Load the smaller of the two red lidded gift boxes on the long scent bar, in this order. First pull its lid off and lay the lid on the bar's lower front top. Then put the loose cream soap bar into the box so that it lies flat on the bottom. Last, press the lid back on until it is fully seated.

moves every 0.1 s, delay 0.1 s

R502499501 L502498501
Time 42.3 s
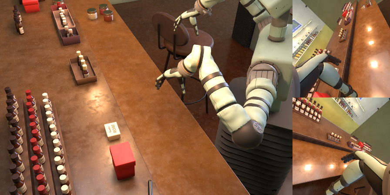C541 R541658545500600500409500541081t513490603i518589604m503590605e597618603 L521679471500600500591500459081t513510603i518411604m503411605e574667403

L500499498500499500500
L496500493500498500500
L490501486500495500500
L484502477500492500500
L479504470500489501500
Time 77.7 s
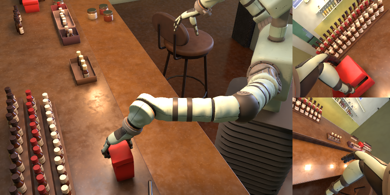C541 R541658545500600500409500541081t513490603i518589604m503590605e597618603 L474693408505599509594492533064t512500605i518424605m504423605e569647411

hold
hold
hold
L502499502
L501501501
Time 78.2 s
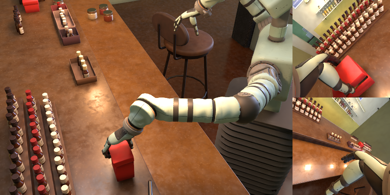C541 R541657545500600500409500541081t513490603i518589604m503590605e597618603 L475694408505599509594492534064t513500605i518424605m504423605e569648411

L501503501501499499500
L502504501t502485501i499510500m499505500
L503503501
L503501502
L503500503
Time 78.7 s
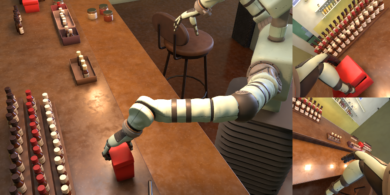C541 R541658545500600500409500541081t513490603i518589604m503590605e597618603 L474696409506599510593491534064t514500605i518424605m503423605e568647412

L504499504
L505498505
L505498505499500501500
L505499504
L504501504497500502500
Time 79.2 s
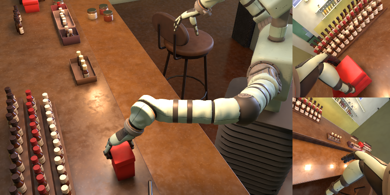C541 R541658545500600500409500541081t513490603i518589604m503590605e597618603 L475697410505599509594492534064t514500605i518424605m503423605e569648410

L504503504494500503500
L503503503494500503500t499485501
L503502502495500503500
L503500502497500502500
hold
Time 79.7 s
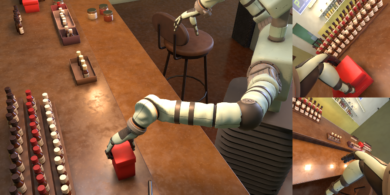C541 R541657545500600500409500541081t513490603i518589604m503590605e597618603 L476699411500600500594500535064t513500605i517424605m503423605e572652408

hold
L502501501
L502504501
L502505501
L502505501
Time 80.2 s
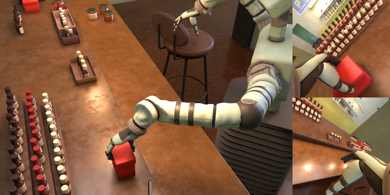C541 R541657545500600500409500541081t513490603i518589604m503590605e597618603 L476701411500600500594500535064t513500605i517424605m503423605e572652408

L502504500
L502504500
hold
hold
hold
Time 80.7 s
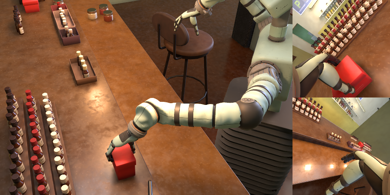C541 R542657545500600500409500541081t513490603i518589604m503590605e597618603 L476703412500600500594500535065t512500605i517423605m503423605e571651408

L502500500t500489501i500508501m501504500
L502498500t500496500i500503500m500501500
L502498500t500501500i500499500m500499500
Lt500501500i500499500m500499500
Lt500501500i500498500m500498500
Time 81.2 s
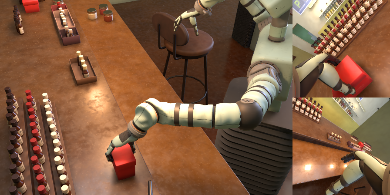C541 R541658545500600500409500541081t513490603i518589604m503590605e597618603 L476703411500600500594500535068t512503605i518422605m503422605e571652408

L503497501t500501500i500498500m500497500
L502492501t500505499i500493500m500493500
L502486501t500506499i500491499m500490500
L504476502t500506499i500492499
L507467503
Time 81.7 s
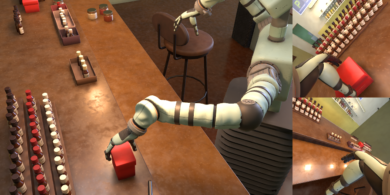C541 R541657545500600500409500541081t513490603i518589604m503590605e597618603 L476699411500600500594500535081t512508604i518413605m503413605e572652407

L517465507
L528468511
L532473512
L530478511
L522485509
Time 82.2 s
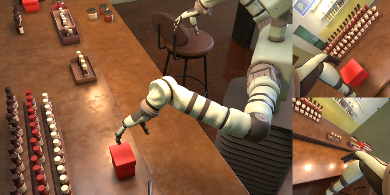C541 R542657545500600500409500541081t513490603i518589604m503590605e597618603 L488683416499600500594501535081t512510603i518411604m503410605e577660403

L514491506
hold
L503498501
L502498501499500500500
hold
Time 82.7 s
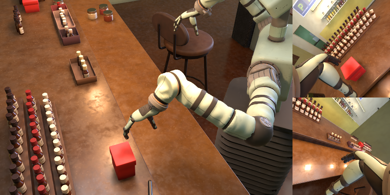C541 R541658545500600500409500541081t513490603i518589604m503590605e597618603 L492680418500600500594500535081t512510603i518411604m503410605e580662401

hold
hold
hold
hold
hold
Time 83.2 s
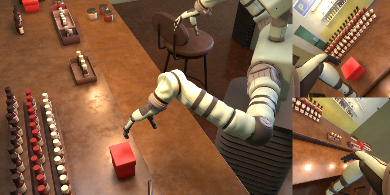C541 R541657545500600500409500541081t513490603i518589604m503590605e597618603 L492680418500600499594500535081t512510603i518411604m503410605e580662401

hold
hold
hold
hold
hold
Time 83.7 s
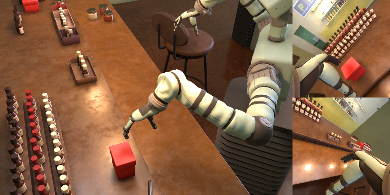C541 R541658545500600500409500541081t513490603i518589604m503590605e597618603 L492680418500600499594500535081t512510603i518411604m503410605e580662401

done
